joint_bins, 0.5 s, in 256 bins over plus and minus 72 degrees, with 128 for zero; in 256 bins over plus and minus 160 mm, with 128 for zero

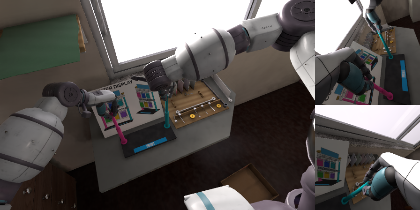R joints 139 4 -106 102 80 -97 131, 653 156 289, 0 -1 -100, 80 -60 0, 9, tips 21 43 153, 30 74 155, 6 70 154. L joints 103 87 -70 113 106 -61 -24, 606 427 289, 0 0 -100, -68 73 0, 5, tips 25 -43 153, 30 -66 154, 5 -71 155. Torso joints 429. Base. Camera 132 279 865, 63 -9 -77, -21 -98 -5

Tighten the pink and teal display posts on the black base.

129 145 128 144 108 165 72 36 128 125 128 127 131 127 128 134 128 127 130 129 148 73 122 227 52 126 133 128 128 116 129 129 121 127 127 128 128 128
